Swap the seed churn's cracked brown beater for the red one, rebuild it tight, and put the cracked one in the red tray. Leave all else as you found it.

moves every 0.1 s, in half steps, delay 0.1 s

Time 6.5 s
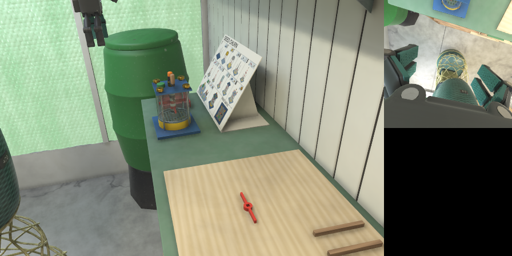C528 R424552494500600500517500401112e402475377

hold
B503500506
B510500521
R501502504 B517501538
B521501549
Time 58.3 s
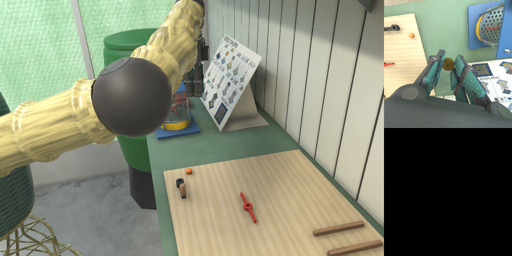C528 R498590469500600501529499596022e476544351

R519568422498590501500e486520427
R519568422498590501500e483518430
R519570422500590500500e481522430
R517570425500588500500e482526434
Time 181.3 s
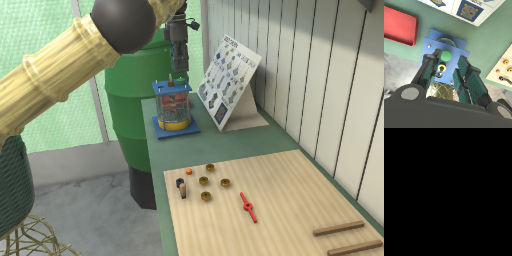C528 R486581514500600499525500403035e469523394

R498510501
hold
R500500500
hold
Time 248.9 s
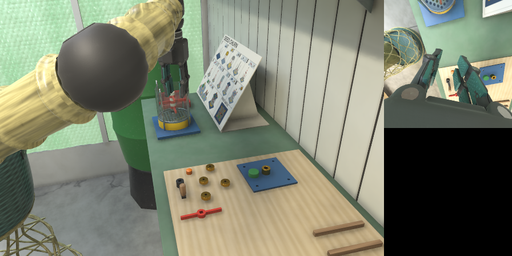C528 R485587465500600501595500468035e469531345

R519544397498536501500e477528404
R519542397500538500500e471528406
R519544397500538500500e468530409
R519544397498536501500e467536412
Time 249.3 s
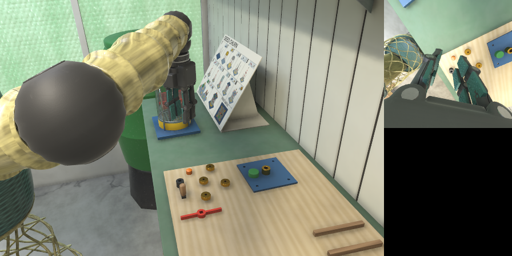C528 R489596442500600501582501443035e464538324

R519544399498536501500e465540415
R519544399498538501500e462540416
R519544397498538501500e458540419
R519544397498538501500e455544420
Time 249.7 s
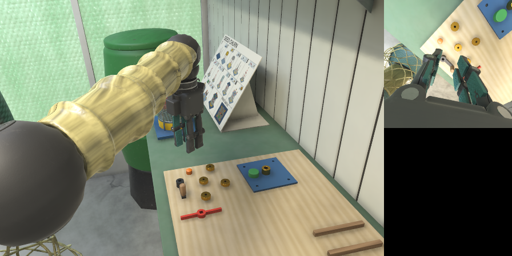C528 R493606420500600501563501423035e456546305

R519544399498536501500e455546427
R517546404499534498500e452544432
R514548415499534498500e458544442
R510548442498528501500
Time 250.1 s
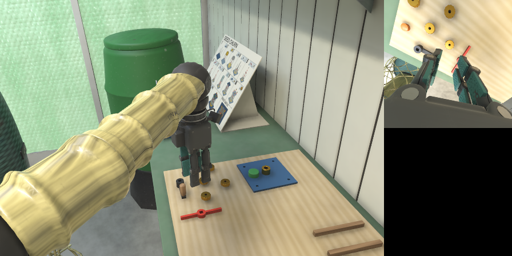C528 R497617396500600501537501407035e444558285

R507548470498520501500
R501536491498512501500
R499518498499506498500
R498506501499504498500
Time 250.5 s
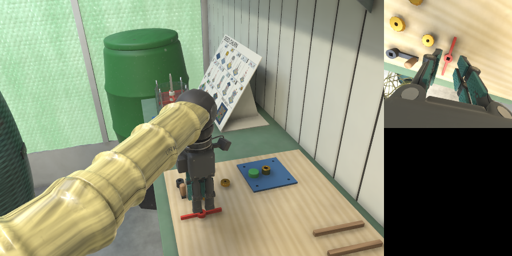C528 R498626389499600500525500403035e442562283

hold
hold
hold
hold
hold
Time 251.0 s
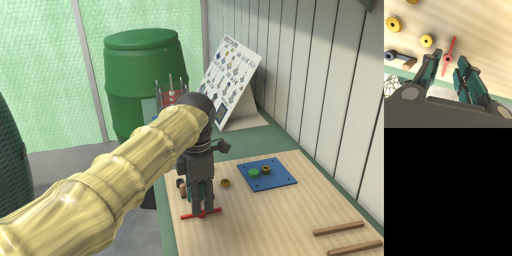C528 R498627389500600500523500403035e442562283

R499496503
hold
R499498503
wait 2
R500512500
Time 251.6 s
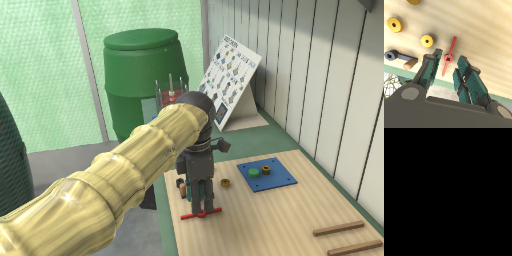C528 R498626389500600500523500403035e442562283

R500524500
R498530501
R499528503
R499520503
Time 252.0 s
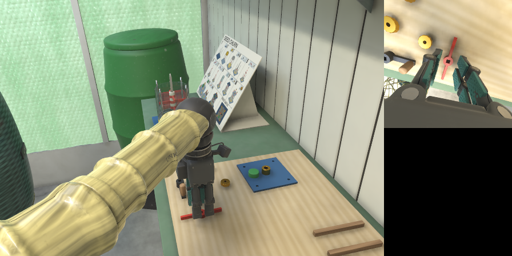C528 R498631389500600500523500403035e442562283

R500512500
R500506500
hold
hold
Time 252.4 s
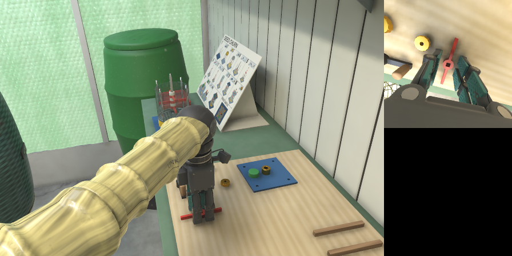C528 R498634389500600500523500403035e443563283

R499498503500500500465
hold
hold
hold
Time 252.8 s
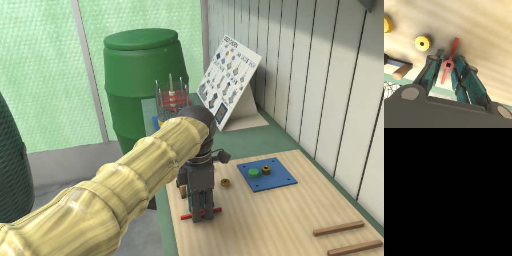C528 R498634390500600500523500403019e443563283

hold
hold
R500480500
R499456503e497494499
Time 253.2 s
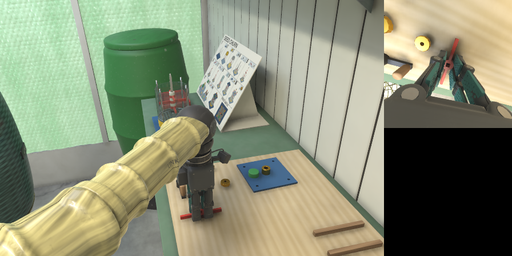C528 R498634389500600500523500403017e443563283

R496430514e502482506
R492418528e511470520
R488422559
R484436585
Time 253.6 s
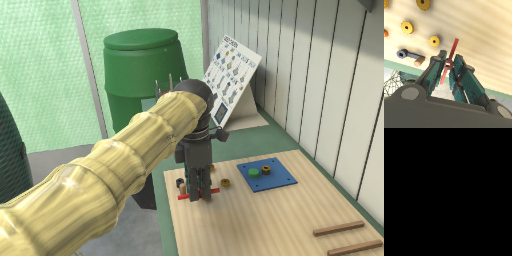C528 R497619394500600500523500403017e443559285

R483446601
R480448606e547448577
R478450606e546456582
R480452606
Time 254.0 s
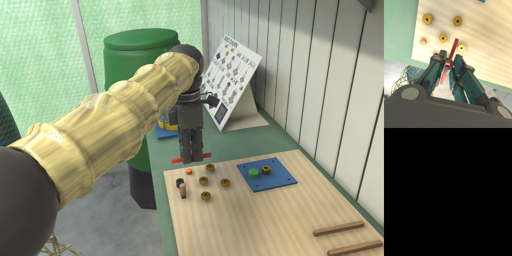C528 R493607415500600499523499403017e453547299

R481450607
R479450608e531452589
R480450606e530458589
R480452606e524458591
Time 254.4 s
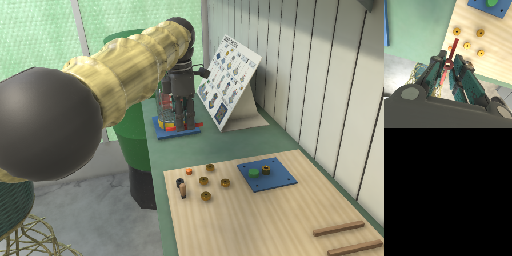C528 R489596438500600499523499403017e461536319

R480452606e518456593
R478450606e515460596
R480450606e513464597
R480454606502498499500e509466598
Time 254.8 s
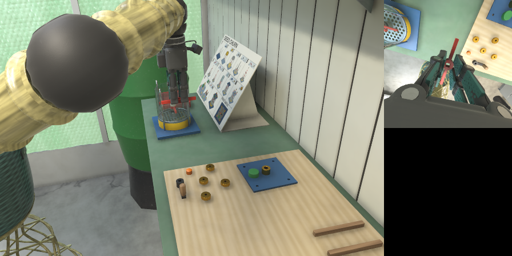C528 R485586461500600499523499403017e465527339

R479462608e506470601
R478470613e504474606
R479482614e502482609
R479490614e500488609
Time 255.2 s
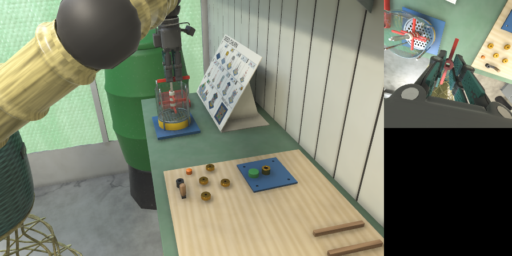C528 R481578485500600500524500403017e467520362

R479498610e497492606
R480502604e495498601
R483508582e497504579
R489514556e499506553
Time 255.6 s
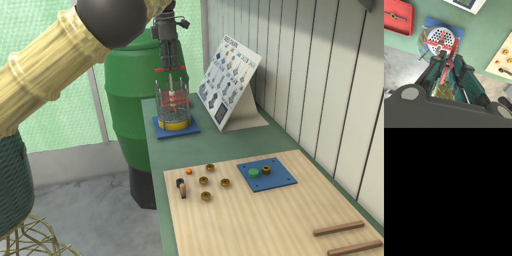C528 R476578509500600499524499403017e466518389

R496514527
R499514509
R500510500
hold
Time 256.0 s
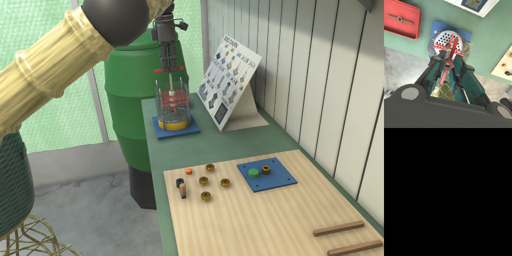C528 R476581513500600500524500403017e466519393

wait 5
R499500498
hold
R500500500
hold
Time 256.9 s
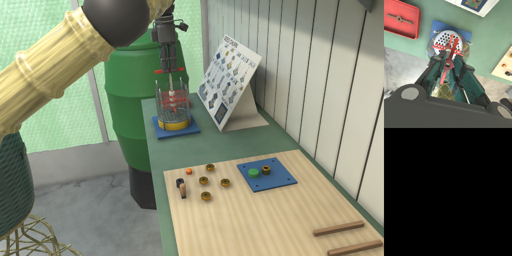C528 R476581513500600500524500403017e467519392

hold
R500502500500498500500
R500506500500496500500
R500510500
R500510500
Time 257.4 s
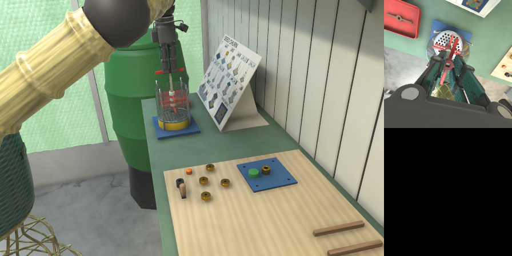C528 R476582513500600500525500403017e467520392

R500510500
R500510500
R501510502
R501508502
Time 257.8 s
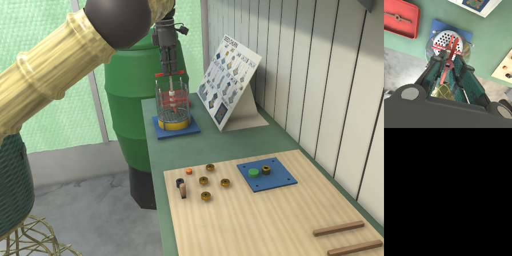C528 R476584513500600500525500403017e467520392

R500510500
R499510498e506510500
hold
hold
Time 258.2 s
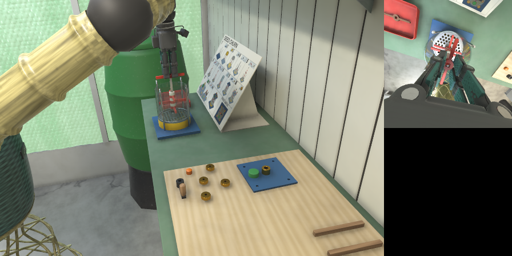C528 R476586513500600500525500403017e468522392

hold
hold
hold
R500514500
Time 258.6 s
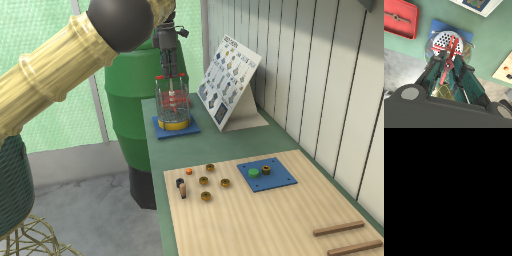C528 R476586513500600500525500403017e468522392

R498528501
R498542501
R500550500e512522504
R501544502e513524502
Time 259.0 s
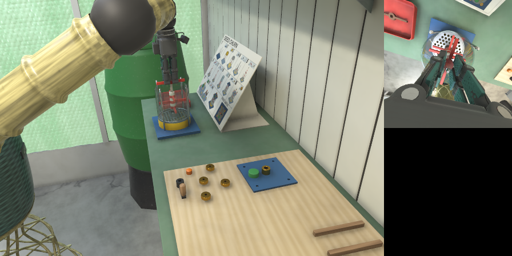C528 R476593513500600500525500403017e469523393

R500534500
R498520501
R498512501500500500500
hold
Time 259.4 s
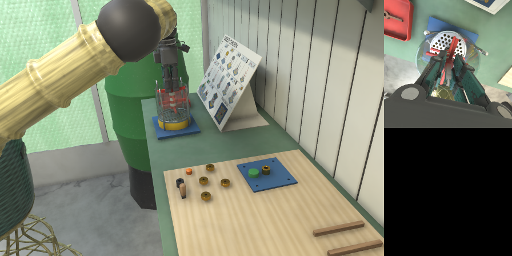C528 R476599513500600500525500403017e471527393

hold
hold
hold
R500500500500500500518
hold
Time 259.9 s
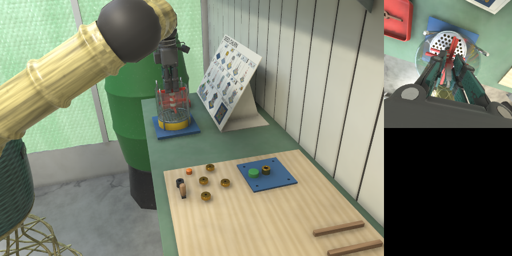C528 R476600513500600500525500403018e471527393

hold
hold
R500496500
R500480500
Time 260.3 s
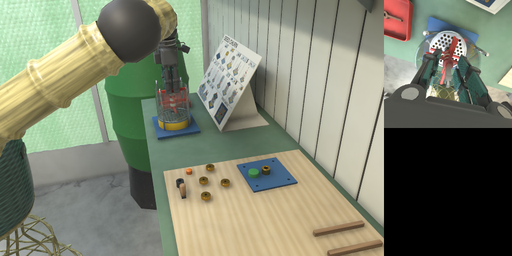C528 R476600513500600500525500403036e471527393

R500460500e493486498
R498432501e487476498
R499412498e482468497
R504420492e485472492
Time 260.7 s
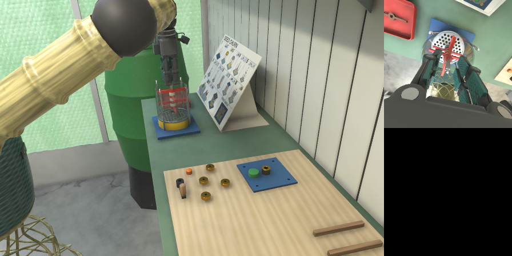C528 R476589513500600500525500403036e469524393

R511446482e491482484
R532474458e502496461
R549492431e508504436
R562502412e512512420
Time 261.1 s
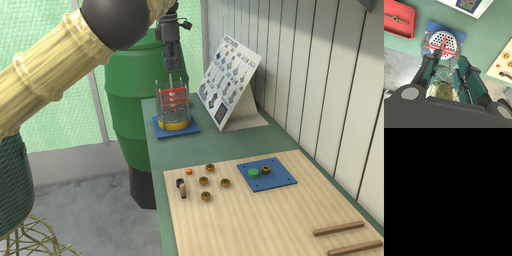C528 R481579506500600500525500403036e467520388

R563506405e510516417
R565516405498502501500e510522417
R564526407e509526419
R563536410e508530423
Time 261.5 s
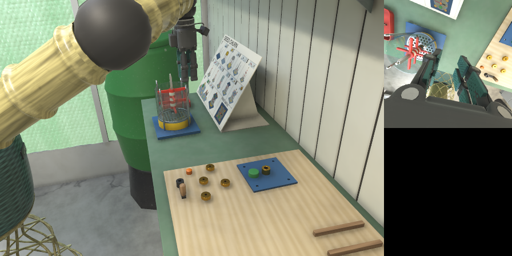C528 R495581486500600500525500403036e470523370

R562544412e507532426
R560550415e506534430
R558552415e505536431
R558552415500502500500e501536434
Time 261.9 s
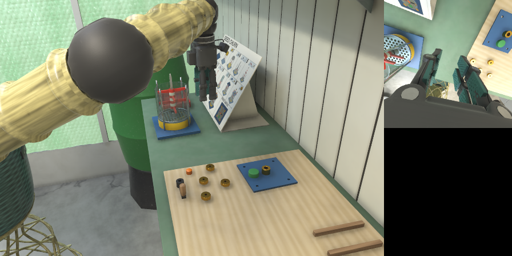C528 R509593465500600500525500403036e471532350

R560552415e498534437
R560550415e497536440
R558552413e498538442
R558552415e497538446
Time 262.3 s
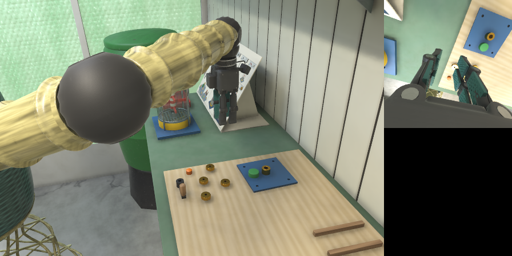C528 R521603448499600501524501403036e471538340

R558552415e493534447
R557554418e496536455
R551554426499502498500e496534461
R534556451e498528473
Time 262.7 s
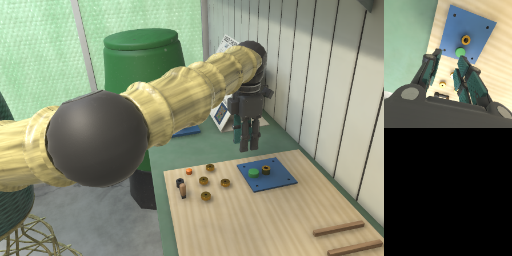C528 R533614430499600501524501403036e470547329

R517552473e502524487
R506536492e503514495
R502518499e502508499
R498508501
